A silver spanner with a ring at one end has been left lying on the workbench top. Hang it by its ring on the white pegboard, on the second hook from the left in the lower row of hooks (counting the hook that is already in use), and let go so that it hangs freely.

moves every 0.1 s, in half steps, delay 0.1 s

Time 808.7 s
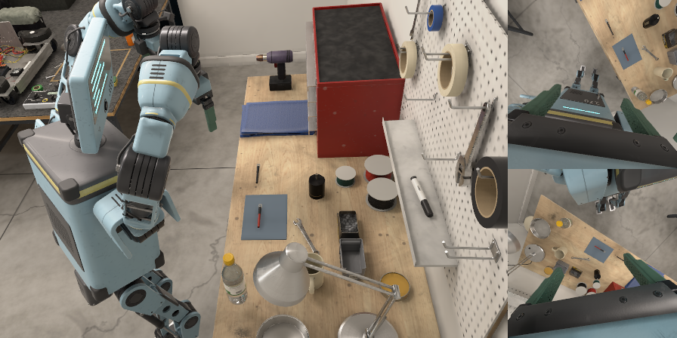C544 R449671473500600500435500576110e430652408 L415670532500600499566500425110e355654562

hold
R505508506506506505500e520510494
R514522517515514515494e541524488
R525538530524526528500e550534480 L504502502
R534552541533538539490
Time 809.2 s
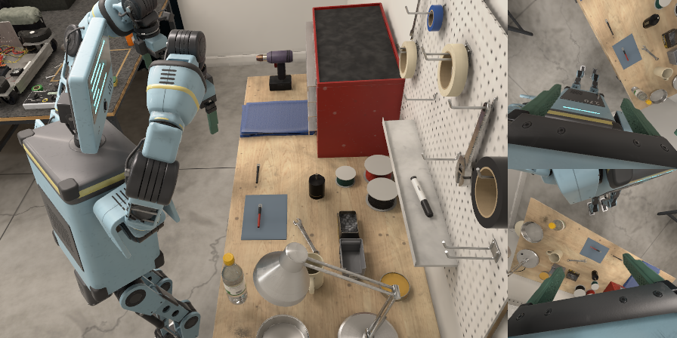C544 R451675476493599508441489580104e434654407 L415671533500600499566499425110e355654562

R540558549538546545500 L502502500
R545562552538552549494 L500504500
R549562556536558549500 L500502502
R553564556532560549493
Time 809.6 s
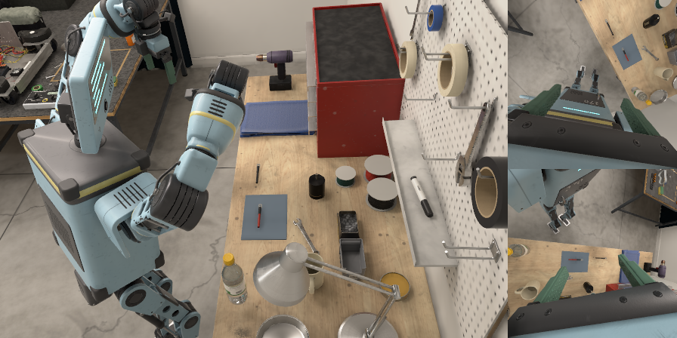C544 R459686485471588537476456586092e446665399 L416671533500600499566500425110e356654562

R557564555530562550500 L502502502
R561564553528564550494e525558468 L502502502
R564566549526564546500
R566568546524566544494 L500502500
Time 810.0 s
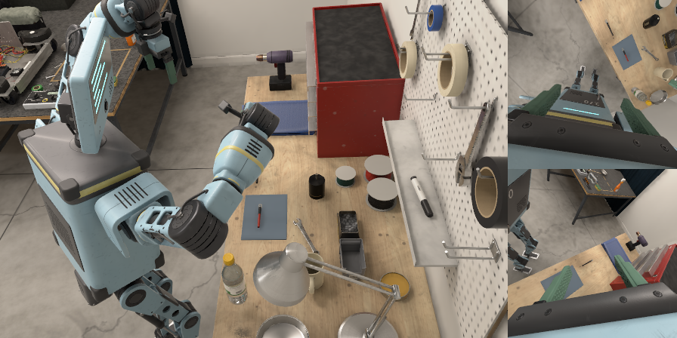C544 R473702499469560574543439567079e454679392 L416672533500600499566500425110e356654562

R570570542524570542500
R571572536521572538493
R572572526517574537500 L500500502
R572574518515576535494 L500500502
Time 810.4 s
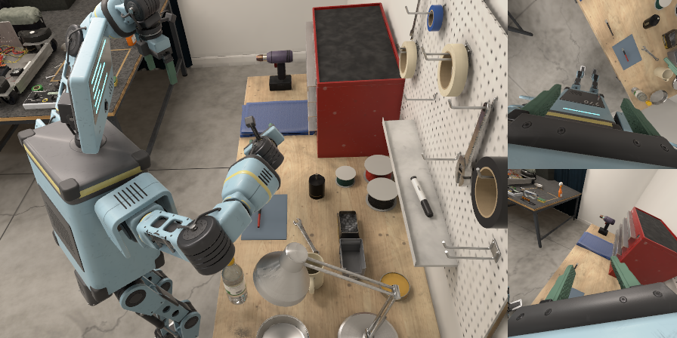C544 R487718508498540592585452523066e457687388 L416672533500600499566500425110e356654562

R569574508513578533500
R564574496511580531494e509450555
R559572487509580529500e516454567
R554572477507580530493
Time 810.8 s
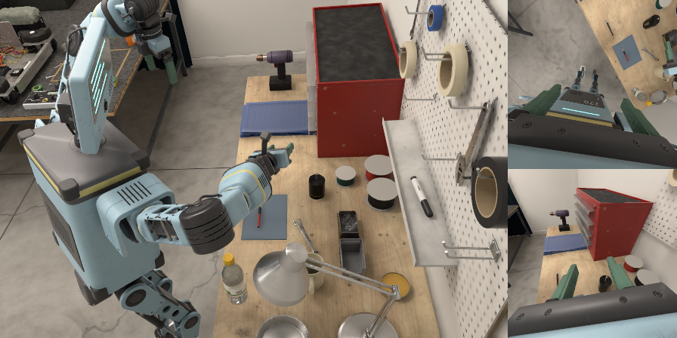C544 R500732509536536586593474473054e458680395 L416672533500600499566500425110e356654562

R548572470507578532500
R541566466509576531494
R535566463511578531500e538510569
R529566459513578531500e546538548
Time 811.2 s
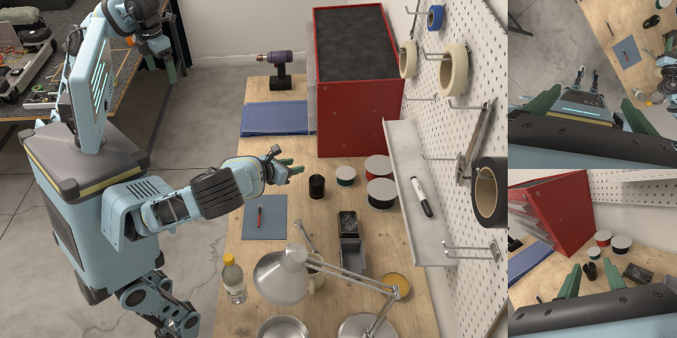C544 R511747503569545557564497423041e463674412 L416672533500600499566500425110e356654562

R524566456513576533500e542542543
R520562456513576535500e532532547
R513558461513576533500e532534543
R505564461513576535497e528538540 Le504504502
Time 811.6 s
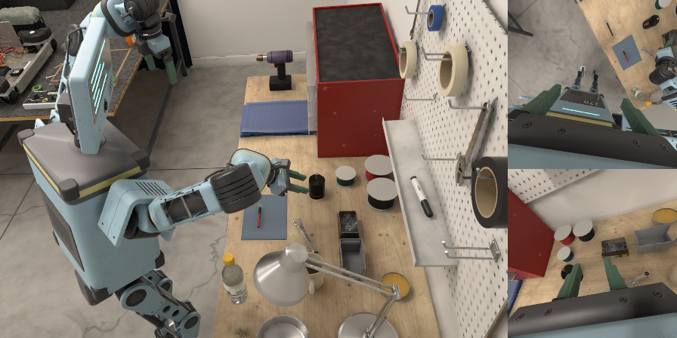C544 R517761493578560517509516402041e472682422 L416671533500600500566500425110e356654562

R503562464513576535500e521530538
R501556466513574535500e517528533
R493566466511574539500
R491572471511574539500
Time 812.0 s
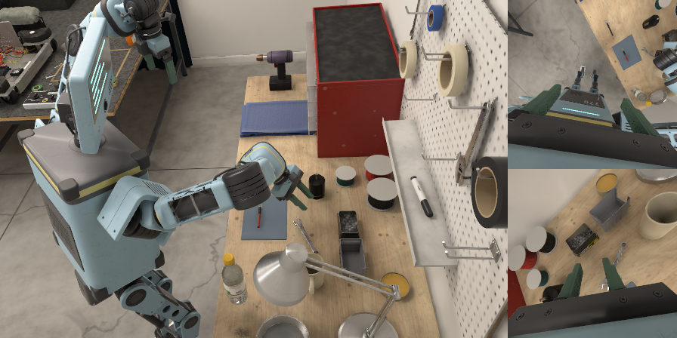C544 R517777484554581479442518420038e477690430 L416672533500600499566500425110e356654562

R492574479511568535500
R492584481511560533500
R493582487508542523500
R495572494505520512500e510536521
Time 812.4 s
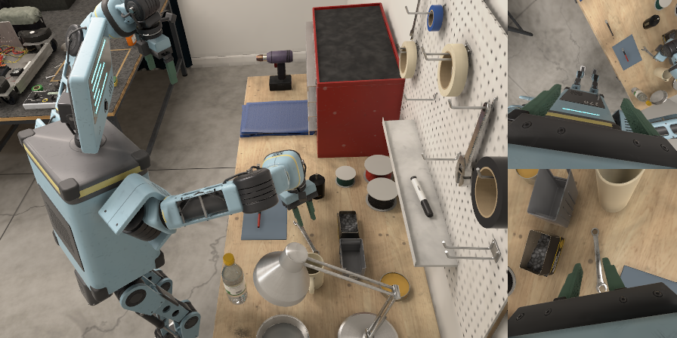C544 R516792479520592468410504456038e482700436 L416672533500600499566500425110e356654562

R498556500
R500542500
R500526500500500500500
hold
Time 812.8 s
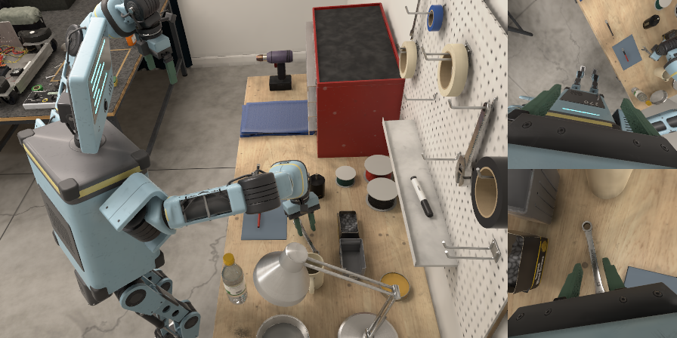C544 R515806478512594468407500464038e484707440 L416672533500600499566500425110e356654562

R500500500
hold
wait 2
R500508496
R499514494500502500500
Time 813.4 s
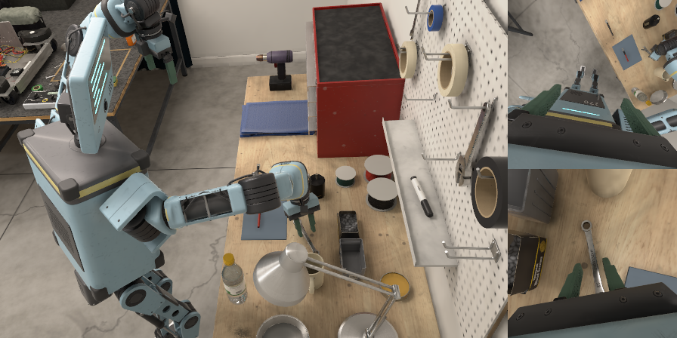C544 R515806478512594468407500464038e484708440 L416672533500600499566500425110e356654562

R499518494
R500520498500502500500
R500516498
R500508500
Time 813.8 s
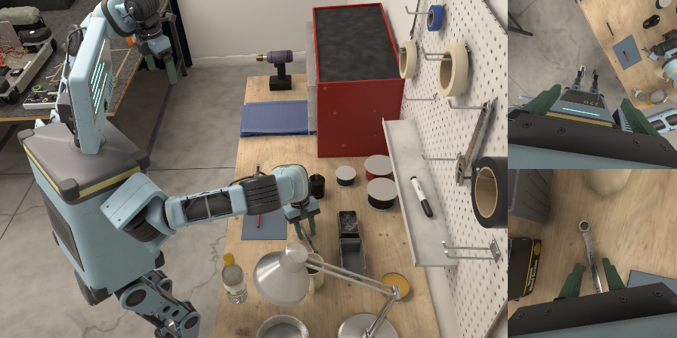C544 R515810477512594468406500465038e484710440 L416672533500600499566500425110e356654562

R500504500
R500502500
R500502500500500500463
hold
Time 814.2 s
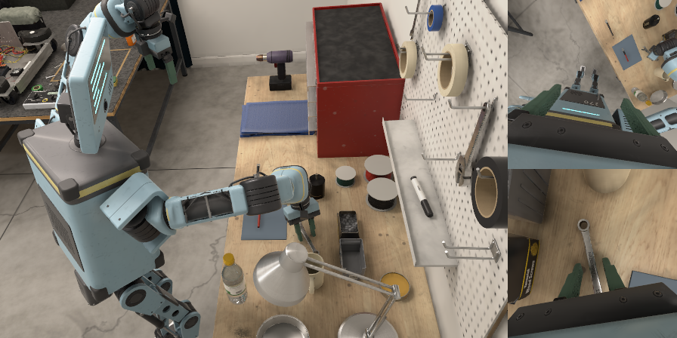C544 R515811477512594468406500466038e484710441 L416672533500600499566500425110e356654562

hold
hold
hold
hold
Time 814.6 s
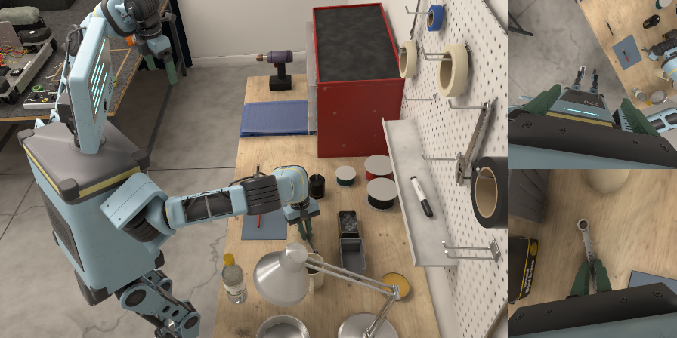C544 R515811477512594468406500466013e484710441 L416672533500600499566500425110e356654562

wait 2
R502480500
R502456500
R500428500
R496408502502500504500
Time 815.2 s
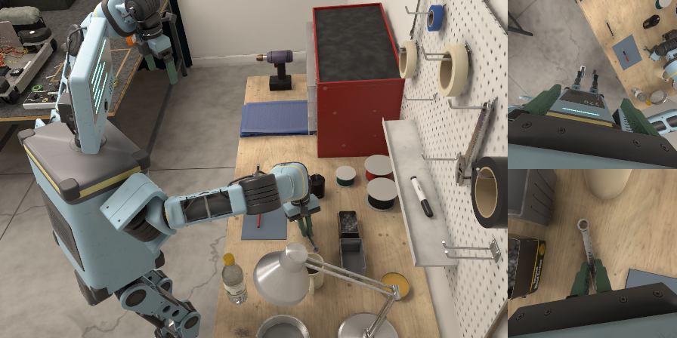C544 R515804477512594468406500465013e484708439 L416672533500600499566500425110e356654562

R497398510505498512500
R498398520510492521500
R498398526517484531500
R498398528521472534500
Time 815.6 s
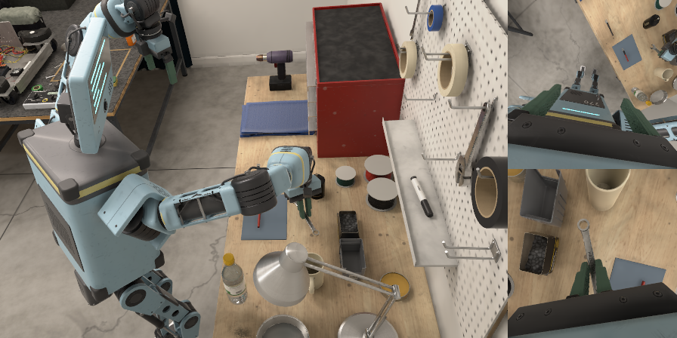C544 R515782481502597474408492461013e481699433 L416672533500600499566500425110e356654562

R502404524523460530500
R506410520524450522500
R508418517523446512500
R511424513520444502500
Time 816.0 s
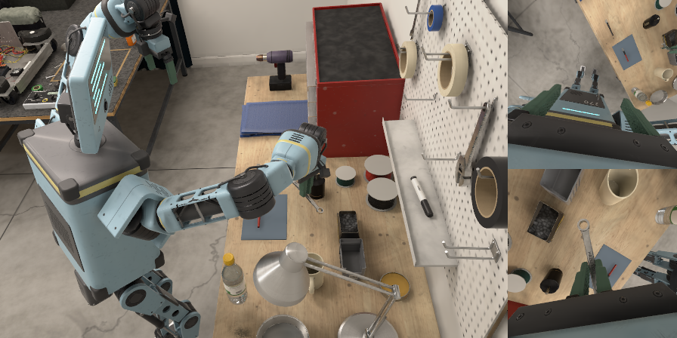C544 R516761486488599490428484432013e480696429 L416672533500600499566500425110e356654562

R515426509520442494500
R519428506517442486500
R523430506514444479500
R527430506512446473500
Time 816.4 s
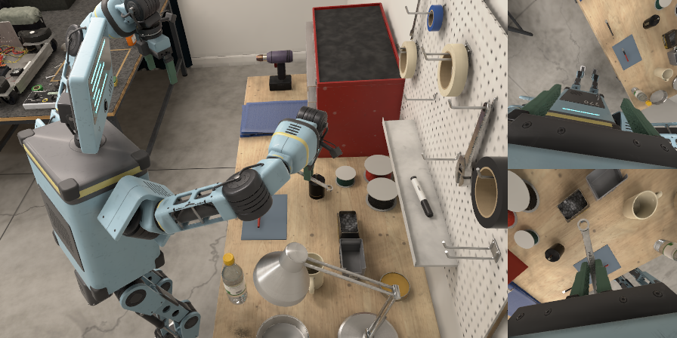C544 R519745487496600500464498407013e478692425 L416672533500600499566500425110e356654562

R530426503509450467500
R534424503505454461500
R541420505500460454500
R547414504496468448500e487482485
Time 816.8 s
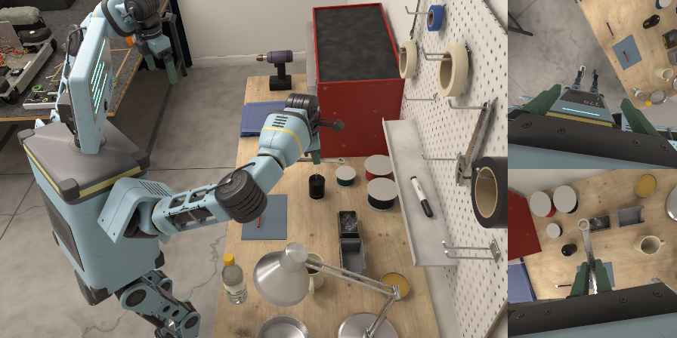C544 R527728488522597508502508400013e475688420 L416672533500600499566500425110e356654562

R553408505493480446500
R559402505491492447500
R559398507492504449500
R557400507496516454500
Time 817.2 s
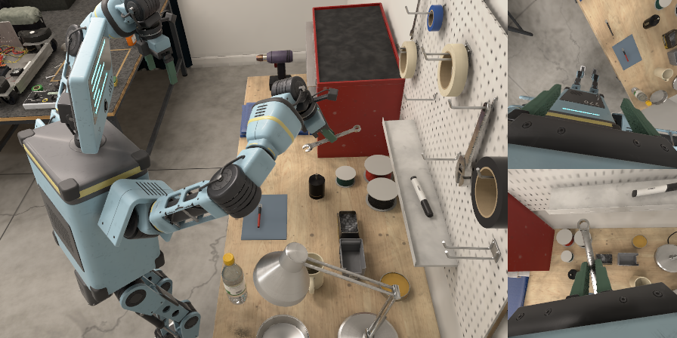C544 R539707489557582507516497401013e471682420 L416672533500600499566500425110e356654562

R553408507503524464500
R547418508508528471500
R535440505508524479500
R522460504507516487500
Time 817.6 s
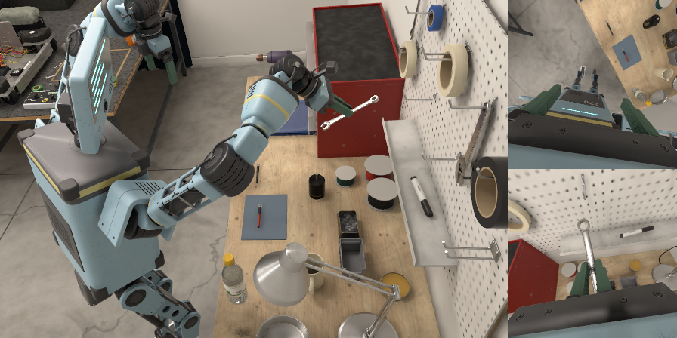C544 R550688491576564496497498400013e468674429 L416672533500600499566500425110e356654562

R510480501
hold
hold
R500500500
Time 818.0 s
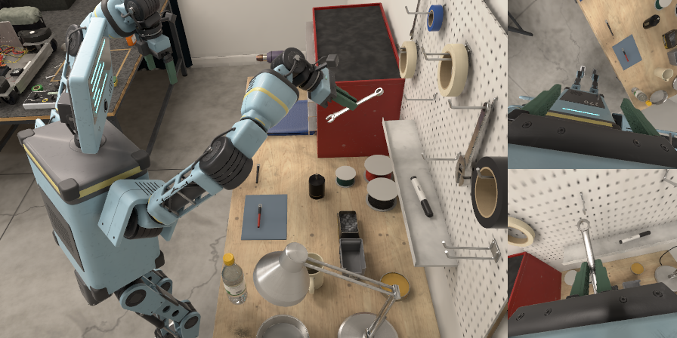C544 R552685491579562494493500400013e468673433 L416672533500600499566500425110e356654562

hold
hold
R510498499
R522496498
R532494497500502498500
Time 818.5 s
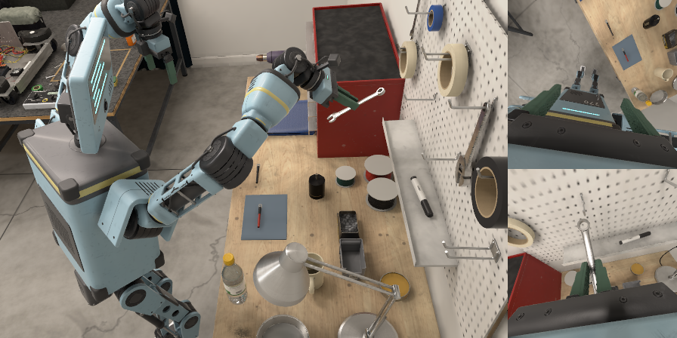C544 R553684491578562494493500400013e468673434 L416672533500600499566500425110e356654562

R540494497
R540494497
R534498497
R528500498
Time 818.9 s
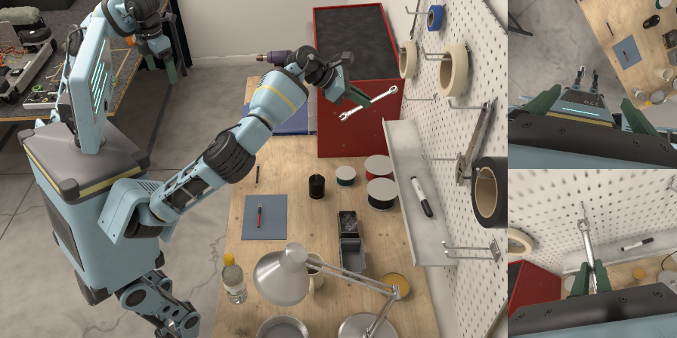C544 R562683490579561493492500400013e469674440 L416672533500600499566500425110e356654562

R524504498
R520508498
R514512499
R510512499
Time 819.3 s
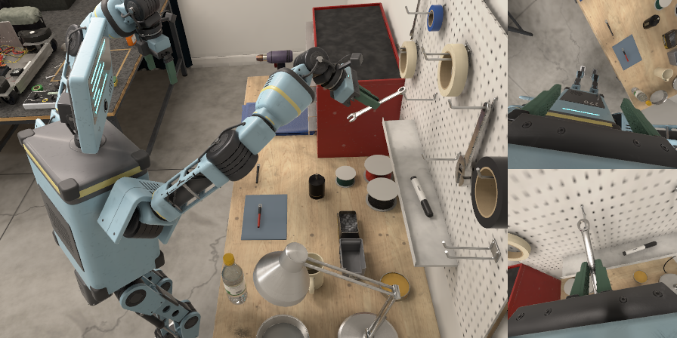C544 R567685490579561493492500400013e470676444 L416672533500600499566500425110e356654562

R508512499
R506514499
R508516499500500498500
R512520497499500488500
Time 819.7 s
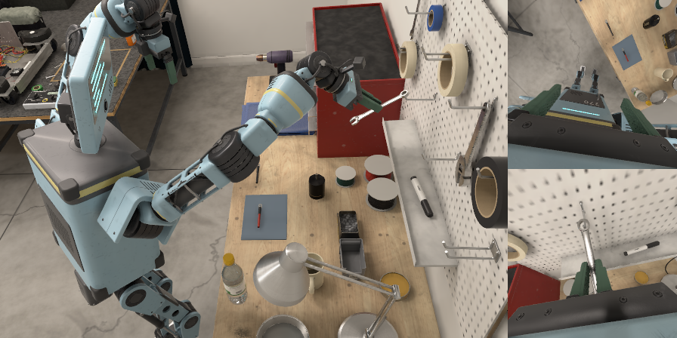C544 R568687490579561493492500400013e471678444 L416672533500600499566500425110e356654562

R516524497498500476500
R518524496497500468500e511514461
R520524498497500466500
R522524500497500464500
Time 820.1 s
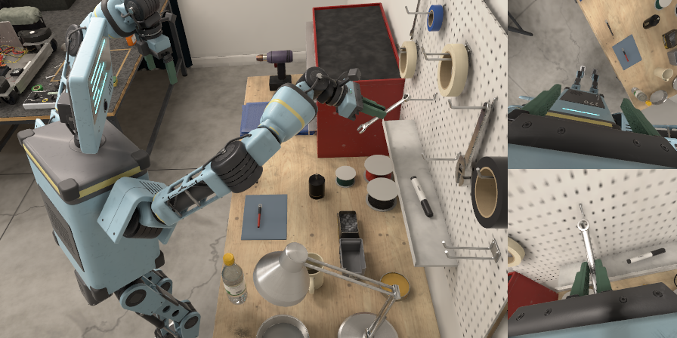C544 R572693489589545492492500400013e473680437 L416672533500600499566500425110e356654562

R522522498497500464500
R524516498499500464500
R526514496499500464500
R526512498497500464500
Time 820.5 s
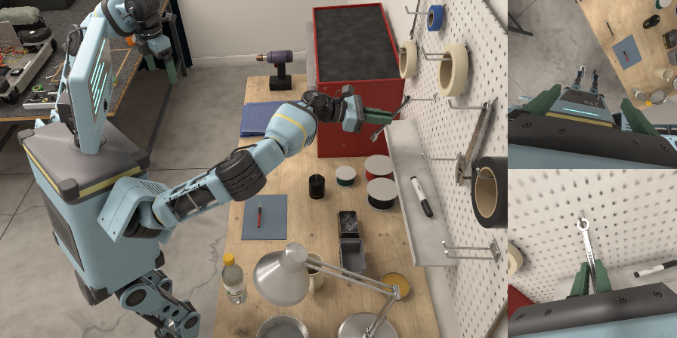C544 R577697489598519492492500400013e475684433 L416672533500600499566500425110e356654562

R528510498497500464500
R532508499497500464500
R534506499497500464500
R532504499497500468500
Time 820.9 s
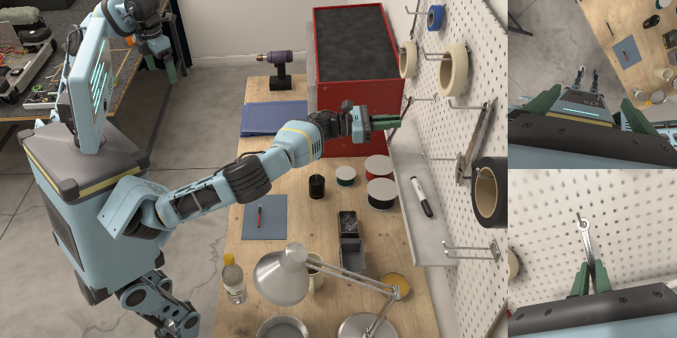C544 R584700488599492492492500400013e478690436 L416672533500600499566500425110e356654562

R532502497498500474500
R530502497498500480500
R524502498499500486500
R514500499499500492500
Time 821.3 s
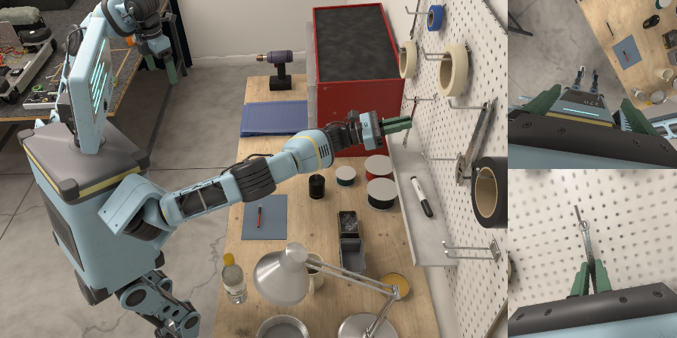C544 R591700488596474492492500400013e481697442 L416672533500600499566500425110e356654562

R508500499500500496500
hold
hold
hold
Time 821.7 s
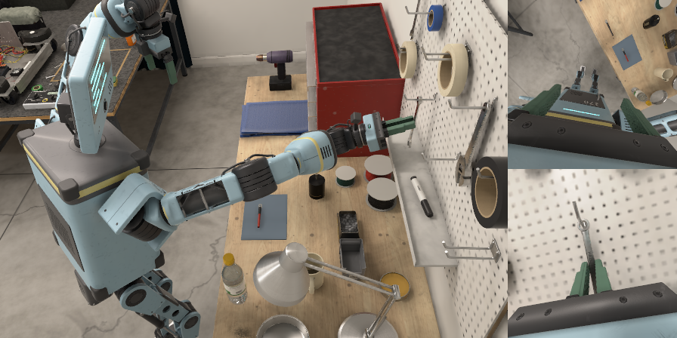C544 R592700488595471492492500400013e481699445 L416672533500600499566500425110e356654562

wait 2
R500500500500500498528
hold
R500500500
hold
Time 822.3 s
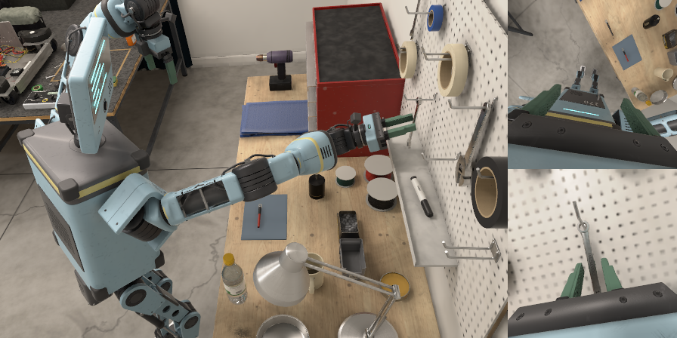C544 R592700488595470492492500400039e481700445 L416672533500600499566500425110e356654562

hold
hold
R490500501
R474500502
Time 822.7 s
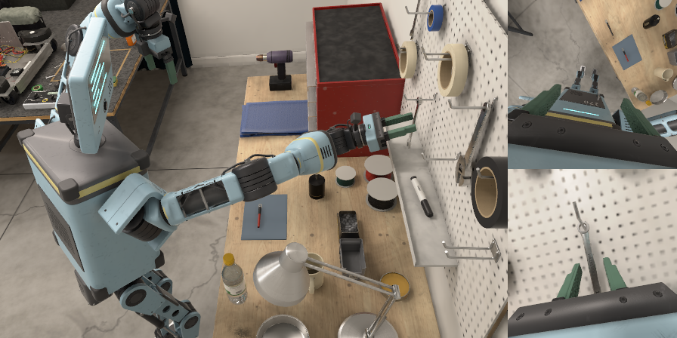C544 R592700488595470492492500400041e481700445 L416672533500600499566500425110e356654562

R456500502
R438500503e494478458
R428500504e492478457
R422500507e493482462
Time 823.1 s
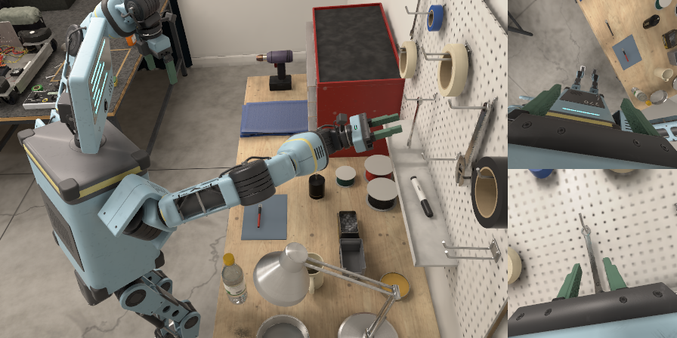C544 R581701489595470493492500400041e480695438 L416672533500600499566500425110e356654562

R424496507500502500500
R428502504
R440502505
R458500504
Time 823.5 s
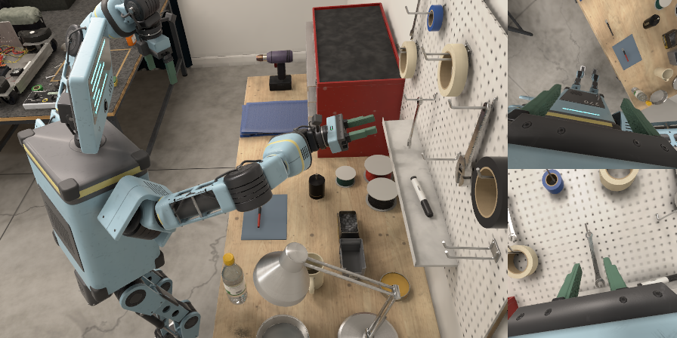C544 R566700490595471492492500400041e478691431 L416672533500600499566500425110e356654562

R476500502
hold
hold
hold
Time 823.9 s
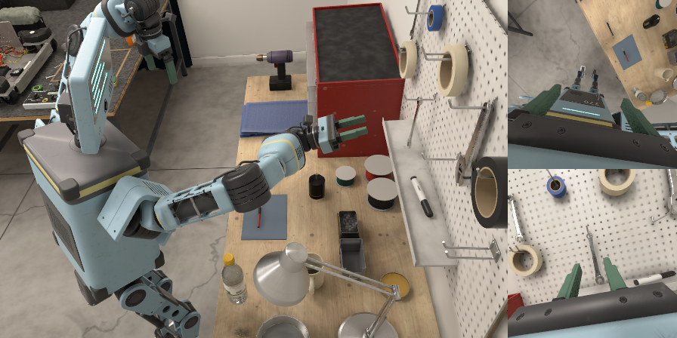C544 R560701490595470492492500400041e478690429 L416672533500600499566500425110e356654562

hold
hold
hold
hold
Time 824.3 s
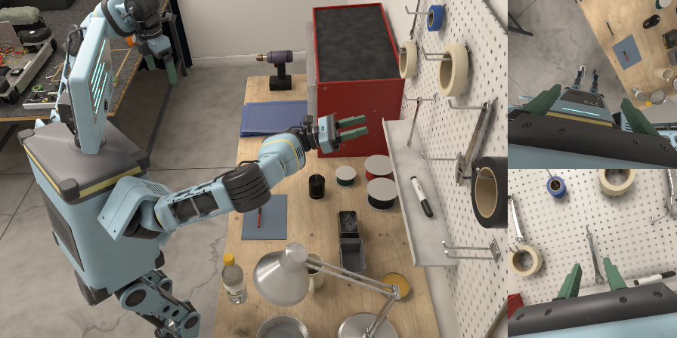C544 R560701490595470492492500400041e478690429 L416672533500600499566500425110e356654562

hold
hold
hold
hold
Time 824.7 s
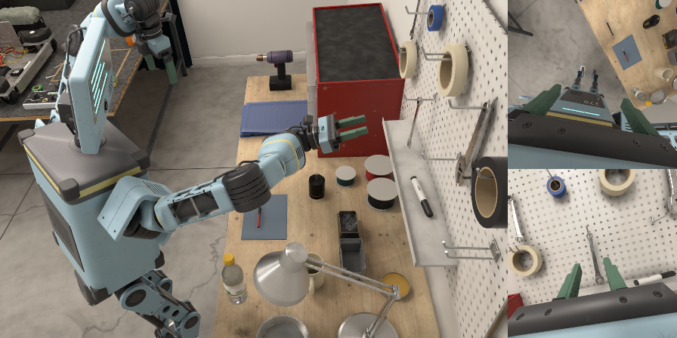C544 R560701490595470492492500400041e478690429 L416672533500600499566500425110e356654562

done
